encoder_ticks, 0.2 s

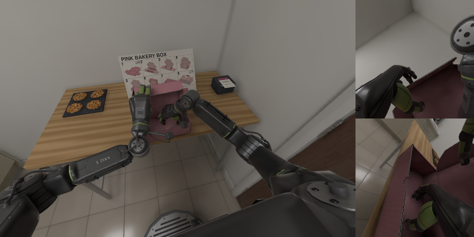R joints 41 25 -38 91 49 -72 -36, 553 -119 883, 24 -16 -96, 39 92 -6, 59, tips 15 10 125, 25 82 125, 7 84 125, -10 41 66, -22 39 59. L joints 53 22 -83 105 -55 -68 97, 561 -30 1068, 93 -22 -31, -30 7 -95, 57, tips 14 -7 124, 23 -86 125, 5 -73 122, -10 -40 66, -21 -39 60. Torso joints 454. Base. Head -17 48. Camera 98 -23 1421, 64 -19 -74, -29 -96 0
2510,2338,1617,3079,2609,1227,1634,59,15,10,125,25,82,125,7,84,125,-10,41,66,-22,39,59,2656,2298,1108,3237,1428,1279,3148,57,14,-7,124,23,-86,125,5,-73,122,-10,-40,66,-21,-39,60,454,0,0,2048,1859,2590

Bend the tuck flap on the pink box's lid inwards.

2510,2338,1610,3074,2602,1220,1634,57,14,9,125,25,80,126,7,85,125,-10,41,66,-21,39,59,2693,2309,1143,3346,1607,1233,3010,59,14,-7,124,24,-86,125,5,-78,124,-10,-40,65,-21,-39,60,452,0,0,2048,1859,2590
